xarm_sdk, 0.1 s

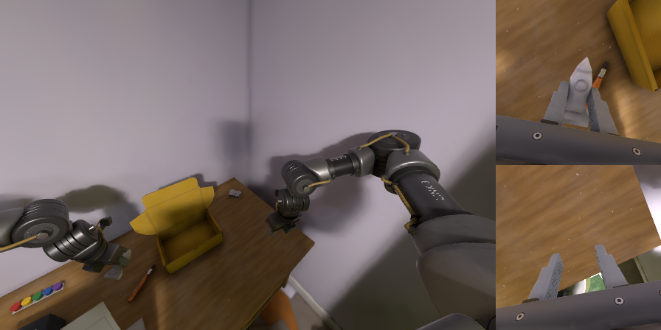R 484 -233 983, 19 4 -98, 18 -98 -1, 45. L 523 322 959, 18 -6 -98, -33 -94 0, 26. Base. Camera 153 -23 1551, 79 -22 -58, -26 -97 0
right.set_servo_cartesian([483.8, -232.8, 982.5, -179.7, -11.1, 10.2])
right.set_gripper_position(346)
left.set_servo_cartesian([522.9, 322.3, 959.0, 180.0, -10.9, -19.2])
left.set_gripper_position(202)
base.move(0.0, 0.0, 0.0)

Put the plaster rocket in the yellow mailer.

right.set_servo_cartesian([484.2, -232.5, 982.8, -179.7, -11.2, 10.2])
left.set_servo_cartesian([525.5, 265.4, 958.4, 180.0, -10.8, -4.7])
left.set_gripper_position(174)
